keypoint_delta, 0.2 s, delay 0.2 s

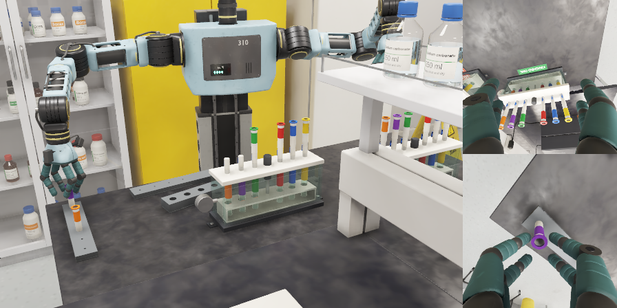R -463 537 1098, -1 100 -9, 94 -2 -34, 25, tips 18 -20 132, 19 21 131, -19 20 131, -19 -20 131. L 489 322 1381, 5 97 -26, 98 0 18, 112, tips 19 66 131, 19 -66 131, -19 -66 131, -19 66 131. Base. Camera 615, -1 38 93, 100 3 0

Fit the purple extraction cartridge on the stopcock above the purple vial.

R500500500523499492477500508t500509500i500491500m500492500r500508500 L500500500 B500500500
